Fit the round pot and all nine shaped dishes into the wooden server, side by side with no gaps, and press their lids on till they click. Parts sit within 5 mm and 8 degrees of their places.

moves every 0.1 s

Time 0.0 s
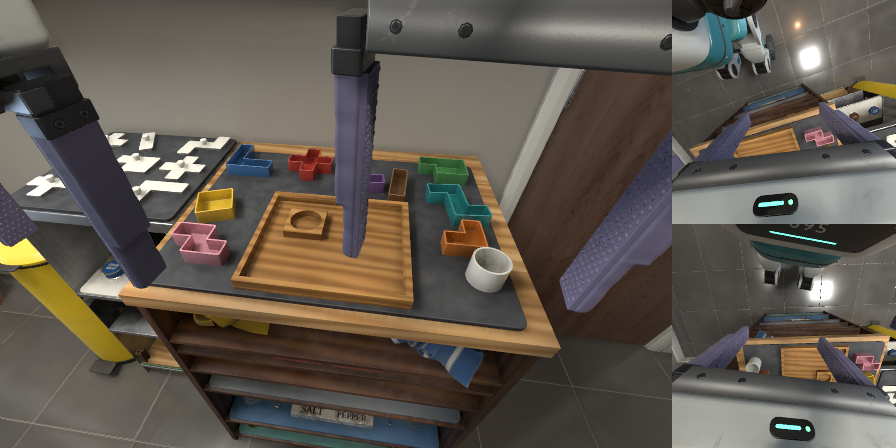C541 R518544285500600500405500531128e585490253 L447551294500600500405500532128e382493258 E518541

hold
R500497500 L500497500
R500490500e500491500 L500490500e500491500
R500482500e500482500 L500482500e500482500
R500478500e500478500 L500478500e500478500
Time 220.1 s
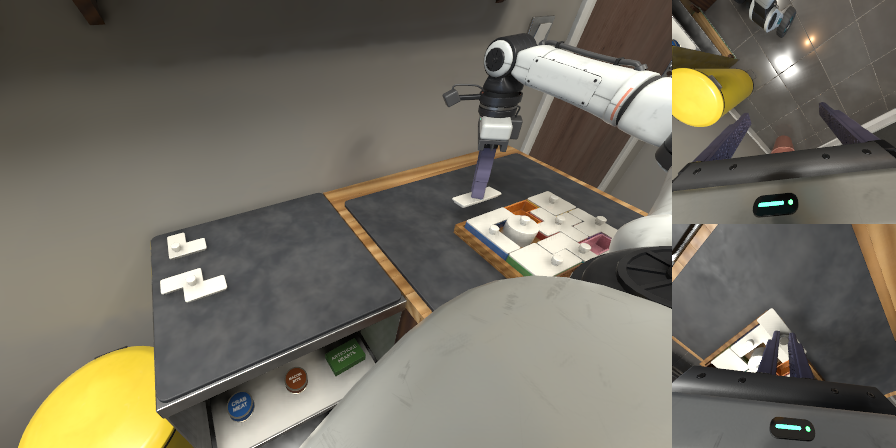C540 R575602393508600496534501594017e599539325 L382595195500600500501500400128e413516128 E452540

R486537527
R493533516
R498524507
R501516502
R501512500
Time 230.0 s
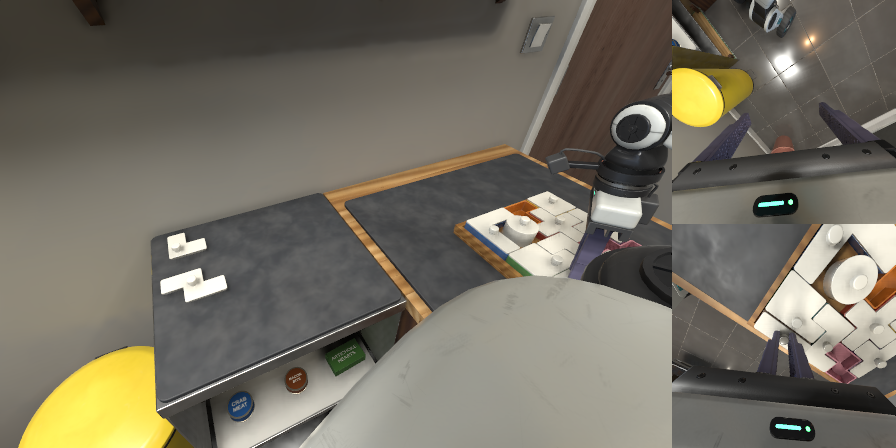C540 R605609341510599492558500582016e620532275 L382596195500600500501500400128e413516128 E452540

R499501500
hold
hold
R499501499
hold
R499501499
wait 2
R500501498
hold
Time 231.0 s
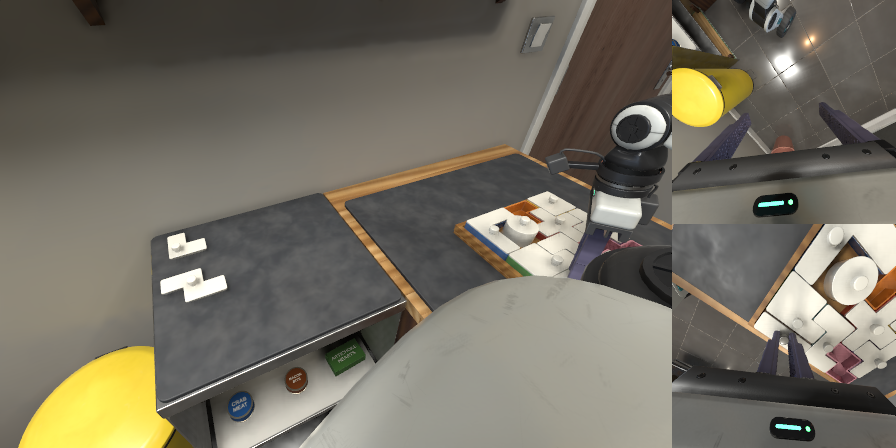C540 R605609341510599493558500582016e620532275 L382596195500600500501500400128e413516128 E452540

R500502497
hold
R500502498
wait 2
R501502498
R502502498
hold
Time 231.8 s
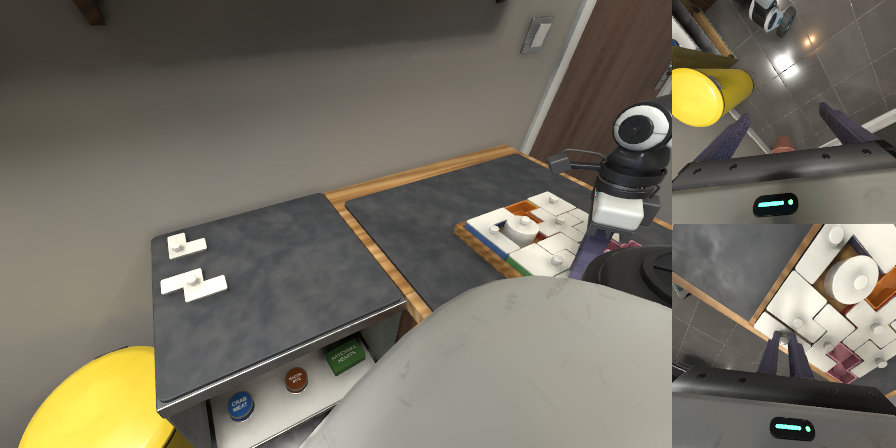C540 R605609341510599493558500582016e620532274 L382596195500600500501500400128e413516128 E452540

hold
hold
R501497499
R501493500
R500491501
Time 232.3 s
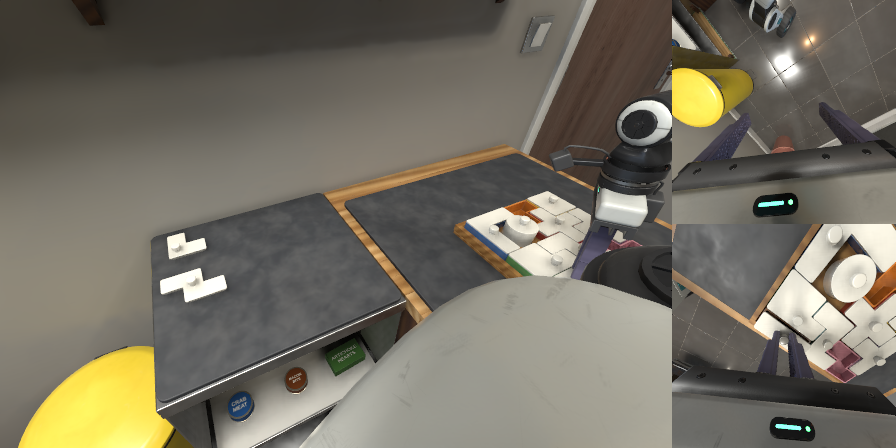C540 R605607341510599493558500582016e619531274 L382596195500600500501500400128e413516128 E452540

R499492501
R500495501
R500498500
hold
hold
R499504501500501500500
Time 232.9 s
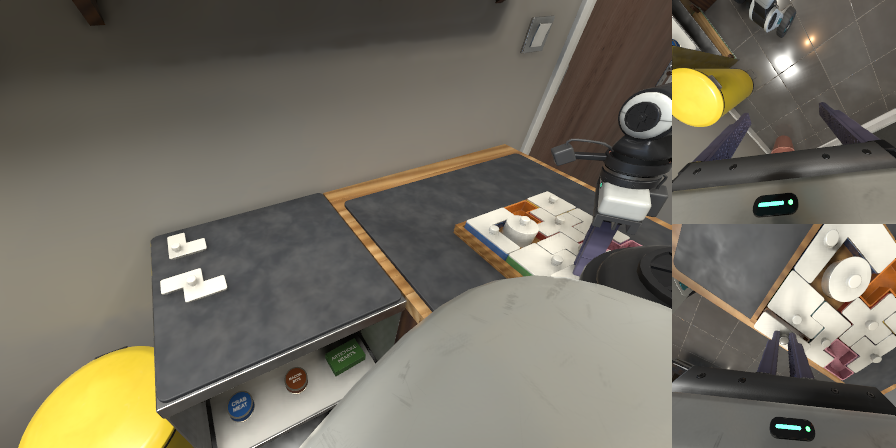C540 R605606341510599493558500582016e619530274 L382596195500600500501500400128e413516128 E452540

R498507502500502500500
R499506501500502500500
R500504500
R500504500e501505499
R500505500
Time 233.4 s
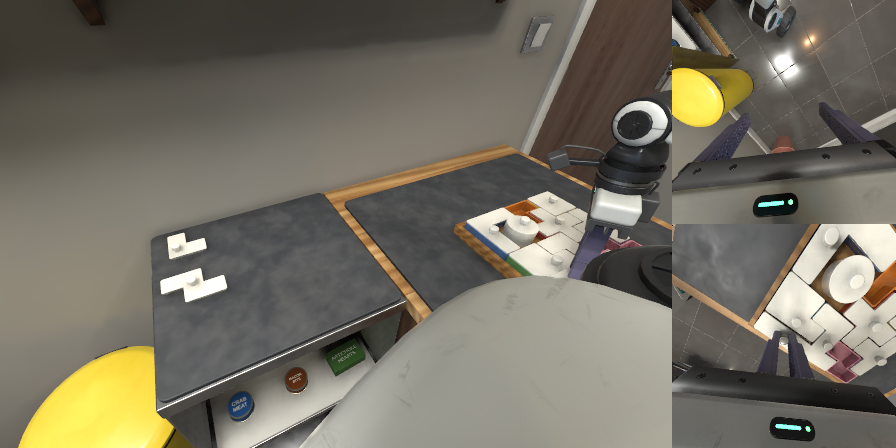C540 R605609341510599492560500580016e620532275 L382596195500600500501500400128e413516128 E452540

R500506500
R499505500
R499506500
hold
hold
R499503501
